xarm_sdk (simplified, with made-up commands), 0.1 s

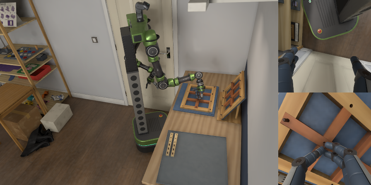R 482 -316 848, -8 8 -99, -18 98 9, 0, tips 0 -7 145, 12 9 147, -12 4 145. L 90 216 684, 7 -3 -100, -92 39 -7, 126, tips 0 75 145, 12 -74 147, -12 -74 147. Base. Camera -142 -1860 2205, 2 80 -60, 98 -13 -13
right.set_servo_cartesian([482.5, -316.0, 848.1, 174.9, -3.6, -169.2])
right.set_gripper_position(0)
right.move_thumb(0.0, -7.0, 144.9)
right.move_index(11.5, 9.1, 146.9)
right.move_middle(-11.5, 4.0, 144.8)
left.set_servo_cartesian([90.1, 215.6, 684.2, -175.8, 0.0, -112.9])
left.set_gripper_position(850)
left.move_thumb(0.0, 75.2, 145.4)
left.move_index(11.5, -74.1, 146.5)
left.move_middle(-11.5, -74.1, 146.5)
base.move(0.0, 0.0, 0.0)

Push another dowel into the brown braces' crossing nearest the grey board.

right.set_servo_cartesian([482.4, -315.8, 843.6, 174.9, -3.5, -169.2])
right.move_thumb(0.0, -1.7, 142.7)
right.move_index(11.5, -1.6, 142.2)
right.move_middle(-11.5, 3.8, 144.6)
left.set_servo_cartesian([90.0, 215.6, 684.2, -175.8, 0.1, -112.9])
